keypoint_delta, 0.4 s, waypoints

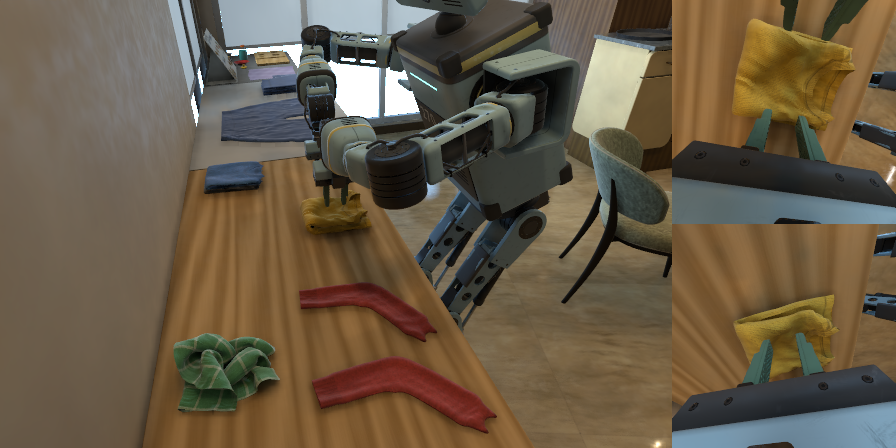R -43 556 1083, 5 98 -20, 98 -1 20, 34. L -23 555 967, -5 98 20, 98 1 20, 34. Base. Camera 1445, -2 55 84, 100 4 0

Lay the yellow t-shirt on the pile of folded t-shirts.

R433525483499500504499500504 L431525488502500496502501496
